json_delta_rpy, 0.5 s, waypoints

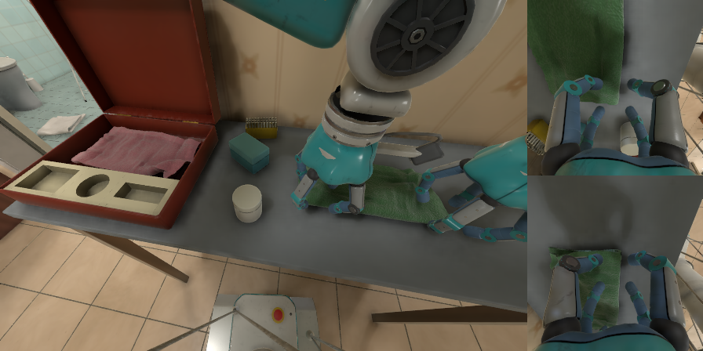R 288 -267 840, 6 0 -100, -60 80 -3, 50, tips 0 -31 123, 32 0 123, 0 32 123, -31 0 123. L 317 -81 840, 5 0 -100, -80 -59 -4, 49, tips 0 31 123, 32 0 123, 0 -31 123, -32 0 123. Base. Head 2 50. Camera 153 3 1075, 64 2 -77, 3 -100 0

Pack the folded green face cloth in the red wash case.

{"right": {"position": {"x": 1.8, "y": 0.9, "z": -19.6}, "thumb": {"thumb_x": 0.0, "thumb_y": -0.1, "thumb_z": 0.0}, "index": {"index_x": 0.1, "index_y": 0.0, "index_z": -0.1}, "middle": {"middle_x": 0.0, "middle_y": 0.1, "middle_z": -0.1}, "ring": {"ring_x": -0.1, "ring_y": 0.0, "ring_z": 0.0}}, "left": {"position": {"x": 4.1, "y": -0.5, "z": -20.4}, "thumb": {"thumb_x": 0.0, "thumb_y": 0.1, "thumb_z": 0.0}, "index": {"index_x": 0.1, "index_y": 0.0, "index_z": -0.1}, "middle": {"middle_x": 0.0, "middle_y": -0.1, "middle_z": -0.1}, "ring": {"ring_x": -0.1, "ring_y": 0.0, "ring_z": -0.1}}, "base": {"forward": 0.1, "left": 0.0, "turn_left": 0.0}}
